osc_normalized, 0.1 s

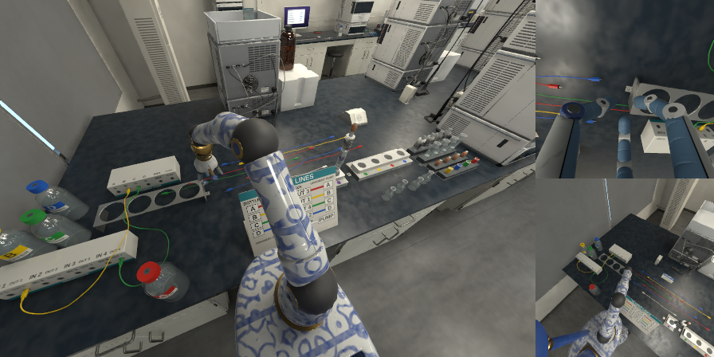R 607 185 188, 14 10 -99, 30 94 14, 30, tips 0 -23 147, 20 11 147, -20 11 147. Base. Camera 13 124 795, 62 -23 -75, -35 -94 0

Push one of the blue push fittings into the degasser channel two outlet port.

[0.038, -0.025, -0.029, 0.021, 0.037, -0.184, 0.58, 0.000, 0.000, 0.000, 0.000, 0.000, 0.000, 0.000, 0.000, 0.000, 0.000, 0.000, 0.000]
